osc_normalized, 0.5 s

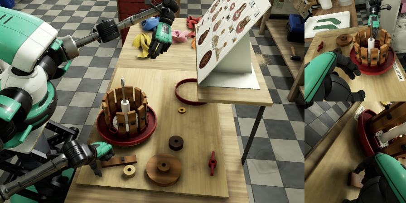R 409 -212 29, 20 -1 -98, 5 100 0, 40, tips 15 9 125, 15 84 126, 6 44 74, -10 40 66, -22 39 59. L 540 234 240, -45 -12 -88, -24 97 0, 30, tips 15 -24 124, 23 -69 126, 6 -70 126, -10 -40 66, -21 -39 59. Base. Camera 652 -749 826, -8 75 -66, 99 10 -1

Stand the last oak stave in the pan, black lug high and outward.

[0.159, 0.103, 0.106, 0.004, 0.012, 0.249, 0.47, 0.000, 0.032, 0.000, -0.002, -0.040, -0.003, 0.000, 0.000, 0.000, 0.000, 0.000, 0.000, 0.000, 0.000, 0.000, 0.000, 0.000, 0.000, 0.000, 0.000, 0.000, 0.37, 0.000, 0.000, 0.000, 0.000, 0.000, 0.000, 0.000, 0.000, 0.000, 0.000, 0.000, 0.000, 0.000, 0.000, 0.000, 0.000, 0.000, 0.000]
